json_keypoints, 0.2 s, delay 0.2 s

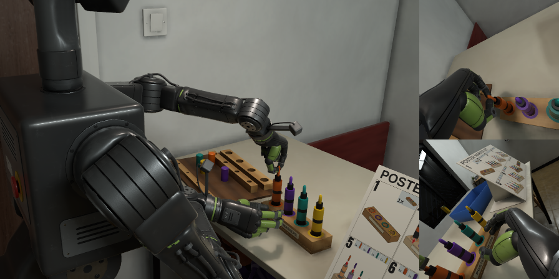R 505 35 844, 96 8 -28, 8 -100 0, 33, tips 15 23 124, 24 70 125, 6 71 125, -10 40 66, -22 39 59. L 601 133 891, 6 -3 -100, -90 -44 -4, 0, tips 18 -37 106, 19 -54 108, 7 -45 62, -11 -43 56, -22 -41 51. Base. Camera -148 -699 1405, 50 79 -36, 85 -53 2
{"right": {"points": [389.9, 25.5, 877.5, 502.7, 61.1, 844.4, 506.9, 8.5, 844.2], "thumb": [15.0, 22.8, 123.8], "index": [23.9, 70.1, 124.8], "middle": [6.5, 70.9, 125.1], "ring": [-9.7, 40.0, 66.0], "little": [-21.7, 38.6, 59.5]}, "left": {"points": [593.7, 136.5, 1010.6, 592.1, 128.6, 890.5, 610.1, 137.3, 891.3], "thumb": [17.6, -36.7, 106.2], "index": [18.8, -54.0, 107.8], "middle": [6.7, -45.2, 62.4], "ring": [-10.5, -42.5, 55.9], "little": [-22.0, -41.5, 51.2]}, "base": [0.0, 0.0, 0.000]}

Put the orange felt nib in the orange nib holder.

{"right": {"points": [389.8, 25.6, 877.5, 502.7, 61.2, 844.5, 506.9, 8.7, 844.3], "thumb": [14.9, 22.9, 123.8], "index": [24.0, 70.8, 124.8], "middle": [6.4, 71.2, 125.0], "ring": [-9.7, 40.3, 65.4], "little": [-21.6, 38.6, 59.5]}, "left": {"points": [593.6, 136.7, 1005.6, 591.9, 128.7, 885.5, 610.1, 137.5, 886.3], "thumb": [18.2, -43.0, 103.0], "index": [19.8, -47.6, 104.2], "middle": [6.7, -44.7, 62.8], "ring": [-10.8, -42.8, 55.6], "little": [-21.3, -40.7, 51.4]}, "base": [-0.2, -0.2, 0.000]}
